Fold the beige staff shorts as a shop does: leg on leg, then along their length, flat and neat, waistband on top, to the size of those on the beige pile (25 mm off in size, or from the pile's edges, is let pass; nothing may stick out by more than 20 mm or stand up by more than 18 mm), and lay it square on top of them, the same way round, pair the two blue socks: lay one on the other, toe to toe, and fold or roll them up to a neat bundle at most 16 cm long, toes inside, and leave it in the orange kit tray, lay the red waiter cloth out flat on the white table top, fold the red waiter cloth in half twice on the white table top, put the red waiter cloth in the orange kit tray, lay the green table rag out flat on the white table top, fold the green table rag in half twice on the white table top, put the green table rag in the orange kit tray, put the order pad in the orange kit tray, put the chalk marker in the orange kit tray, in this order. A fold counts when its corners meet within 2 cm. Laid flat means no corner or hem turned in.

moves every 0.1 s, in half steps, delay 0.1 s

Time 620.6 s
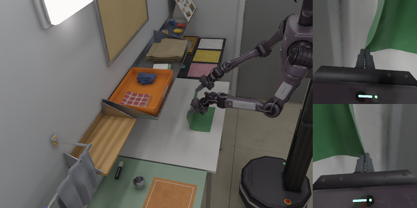C537 R549796677431572510431431521002e671731696 L528796614438572530569569479002e637743547

R497510501499500494500 L497510501498500496500
R497516501 L499514502498500496500
R500518500499500497500 L500518500499500494500
R507516497499500497500 L506518499
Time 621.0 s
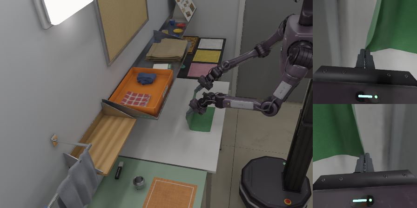C537 R547798677433574509429433522002e668731694 L526798614439574529571567478002e635742549

R509512496 L509512496
R508508498 L509506496
hold
hold
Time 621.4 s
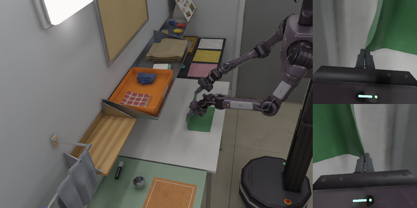C537 R548801677434575509428434522002e668732694 L527801614440575529572566478002e635742549

L501500498
hold
hold
R507500497 L506500499
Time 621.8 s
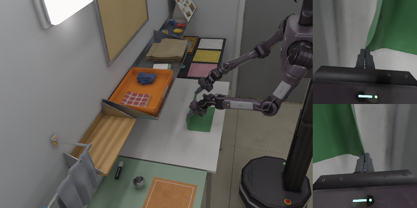C537 R548802677434575509428434522002e668732693 L527802614441575529572566478002e635742549

R511502497 L511504497
R518508497501500503500 L518508494501500503500
R523512493 L523512493
R530514490501500503500 L529514492502500504500
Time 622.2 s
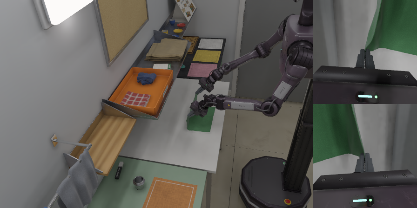C537 R550803677434574509429433522002e670732694 L529803614440574529572566478002e637743548

R531516491501500503500 L530518490
R531520491501500503500 L530520490501500503500
R530520490501500503500 L530520490
R530522490 L531522491501500503500
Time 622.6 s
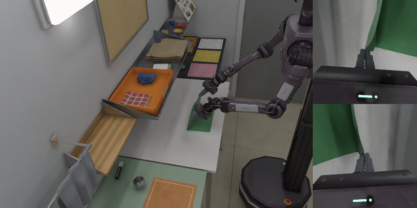C537 R556807675432573510430432522002e674733695 L535807612438573530570568479002e642744545

R530522490502500501500 L529520492
R526520492501500503500 L526520492
R522518495 L520518494499500502500
R517514496 L517514496
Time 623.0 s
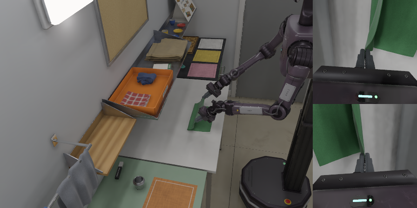C537 R562812673431571510431430521002e678734695 L541812610437572531569569479002e646745543

R509506496 L509506496
R504502498
L504500498
hold
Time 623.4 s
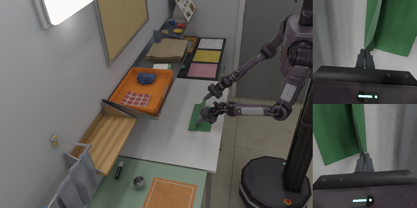C537 R564814673431571510431430521002e679735695 L543814610437571530569570479002e647746542

L503498499502500501500
hold
hold
R506498499 L504500498
